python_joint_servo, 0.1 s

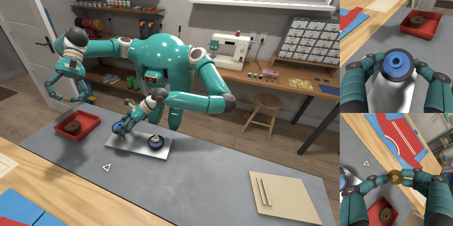R joints 106 55 -53 95 64 -82 96, 644 -103 290, 71 15 -68, 62 -60 51, 23, tips 0 -24 130, 12 16 131, -12 17 131. L joints 73 54 -48 114 -112 51 -87, 530 1 98, 40 -68 -62, -90 -41 -12, 63, tips 0 44 146, 12 -33 146, -12 -41 147. Torso joints 446. Base. Camera 945 386 617, -72 -26 -64, -34 94 1
right.servo_j([1.844, 0.963, -0.927, 1.665, 1.117, -1.427, 1.681])
right.gripper.move(0.023)
right.move_thumb(0.000, -0.024, 0.130)
right.move_index(0.012, 0.016, 0.131)
right.move_middle(-0.012, 0.017, 0.131)
left.servo_j([1.279, 0.944, -0.842, 1.981, -1.946, 0.889, -1.515])
left.gripper.move(0.063)
left.move_thumb(0.000, 0.044, 0.146)
left.move_index(0.012, -0.033, 0.146)
left.move_middle(-0.012, -0.041, 0.147)
torso.move(0.446)
base.move(0.000, 0.000, 0.000)

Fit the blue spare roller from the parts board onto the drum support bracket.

right.gripper.move(0.008)
right.move_thumb(0.000, -0.015, 0.125)
right.move_index(0.012, 0.012, 0.129)
right.move_middle(-0.012, 0.011, 0.129)
left.servo_j([1.272, 0.942, -0.846, 1.979, -1.952, 0.883, -1.518])
left.gripper.move(0.048)
left.move_thumb(0.000, 0.026, 0.144)
left.move_index(0.012, -0.021, 0.144)
left.move_middle(-0.012, -0.024, 0.145)
